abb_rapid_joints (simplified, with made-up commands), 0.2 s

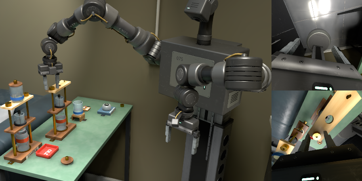R joints 133 18 131 92 32 39 81, 469 -595 296, 0 0 -100, -96 27 0, 46. L joints 109 18 -104 136 -71 7 -153, 365 130 234, 0 0 -100, 0 -100 0, 110. Torso joints 750. Base. Camera 1233 664 853, -69 -62 -37, -68 73 3
T_ROB_R: MoveAbsJ [132.7,18.2,131.4,91.6,31.9,38.6,80.6], v10, fine, tool0;
T_ROB_R: g_MoveTo 46.1;
T_ROB_L: MoveAbsJ [109.4,17.8,-104.5,136.2,-71.0,6.8,-152.7], v10, fine, tool0;
T_ROB_L: g_MoveTo 110.0;
Set_torso [750.2];
Set_base [0.0,0.0,0.0];

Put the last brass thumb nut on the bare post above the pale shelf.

T_ROB_R: MoveAbsJ [135.4,17.0,130.0,92.3,32.4,40.8,80.6], v150, fine, tool0;
T_ROB_L: MoveAbsJ [109.4,17.9,-104.5,136.5,-70.9,6.8,-152.6], v10, fine, tool0;
